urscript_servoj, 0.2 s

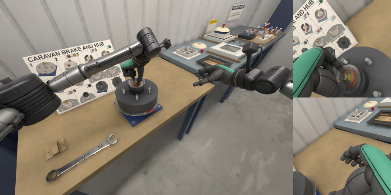R joints 36 75 -29 119 62 -36 85, 560 -221 208, 31 75 -58, 92 -39 -1, 75, tips 15 2 125, 21 91 125, 4 92 126, -12 92 122, -28 93 108. L joints 87 16 -72 84 39 -110 93, 587 48 178, 0 0 -100, -78 -63 -1, 7, tips 15 -32 124, 15 -63 125, 7 -44 68, -10 -40 60, -21 -40 54. Torso joints 230. Base. Head 0 36. Camera 149 0 485, 72 0 -69, 0 -100 0
servoj([0.6345, 1.3044, -0.5073, 2.0684, 1.0850, -0.6251, 1.4914]) # right
rq_move(57) # right
set_thumb([0.015, 0.002, 0.125]) # right
set_index([0.021, 0.091, 0.125]) # right
set_middle([0.004, 0.092, 0.126]) # right
set_ring([-0.012, 0.092, 0.122]) # right
set_little([-0.028, 0.093, 0.108]) # right
servoj([1.5241, 0.2718, -1.2598, 1.4676, 0.6860, -1.9113, 1.6263]) # left
rq_move(236) # left
set_thumb([0.015, -0.032, 0.124]) # left
set_index([0.015, -0.063, 0.125]) # left
set_middle([0.007, -0.044, 0.068]) # left
set_ring([-0.010, -0.040, 0.060]) # left
set_little([-0.021, -0.040, 0.054]) # left
set_torso([0.230])
set_base([0.000, 0.000, 0.0000])
set_head([-0.0013, 0.6200])

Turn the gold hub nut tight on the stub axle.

servoj([0.6350, 1.3031, -0.5077, 2.0684, 1.0836, -0.6264, 1.4918]) # right
set_index([0.022, 0.092, 0.125]) # right
set_ring([-0.012, 0.093, 0.122]) # right
servoj([1.5226, 0.2864, -1.2558, 1.4837, 0.6905, -1.8939, 1.6032]) # left
rq_move(255) # left
set_thumb([0.021, -0.073, 0.101]) # left
set_index([0.024, -0.023, 0.102]) # left
set_middle([0.007, -0.044, 0.065]) # left
set_ring([-0.010, -0.040, 0.058]) # left
set_little([-0.021, -0.040, 0.053]) # left
set_base([0.000, 0.000, 0.0001])
